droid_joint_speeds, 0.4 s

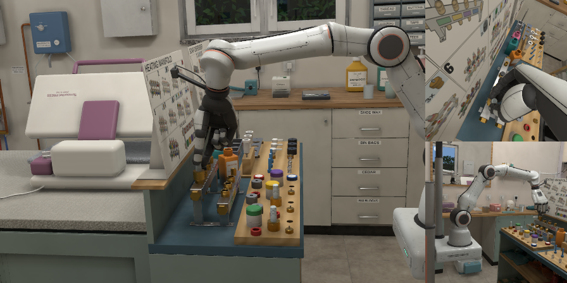R joints -7 25 73 -46 89 83, 732 34 1042, 24 33 -91, -2 -94 -34, 9, tips 20 51 176, 33 80 177, 9 84 178, -14 57 87, -30 57 79. Torso joints 441. Base. Camera 450 1349 1435, 17 -95 -25, -98 -17 -5

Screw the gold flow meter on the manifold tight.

[-0.13, 0.51, -0.78, -0.58, 1.29, 1.14, 1.00, -0.001, -0.006, 0.002, 0.002, 0.003, 0.001, 0.001, 0.004, 0.000, 0.000, 0.003, -0.012, -0.002, 0.004, -0.012, 0.000, 0.000, 0.000, 0.000]
